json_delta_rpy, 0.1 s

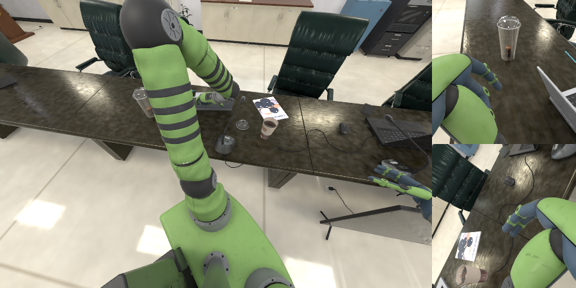R 581 -94 1124, -1 95 -31, 91 -12 -40, 118, tips 15 -28 141, 23 110 144, 6 110 144. L 353 619 1038, 32 38 -87, 76 -65 -1, 85, tips 16 27 141, 15 -111 144, 7 -34 81. Camera 12 59 1595, 32 46 -83, 83 -56 0

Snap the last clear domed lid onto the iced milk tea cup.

{"left": {"position": {"x": 13.1, "y": -19.6, "z": -3.0}, "rotation": {"roll": -0.1, "pitch": 0.2, "yaw": -1.5}}}
